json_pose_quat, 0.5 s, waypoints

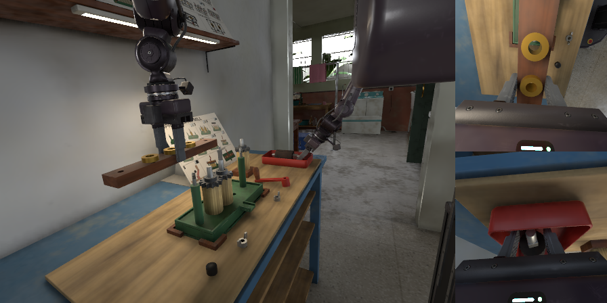R 355 -508 41, 61 -1 -79, 1 100 0, 40. L 480 196 249, 0 0 -100, -100 3 0, 43. Base. Camera 119 543 376, 51 -82 -26, -86 -50 -8
{"right": {"position": [0.355, -0.508, 0.041], "rotation": [0.323, 0.006, 0.946, -0.002], "gripper": 0.040}, "left": {"position": [0.480, 0.196, 0.249], "rotation": [0.001, -0.696, 0.718, 0.001], "gripper": 0.043}, "base": [0.000, 0.000, 0.000]}

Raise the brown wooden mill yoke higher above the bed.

{"right": {"position": [0.344, -0.504, 0.086], "rotation": [0.323, 0.008, 0.946, -0.002]}, "left": {"position": [0.479, 0.196, 0.250], "gripper": 0.033}}
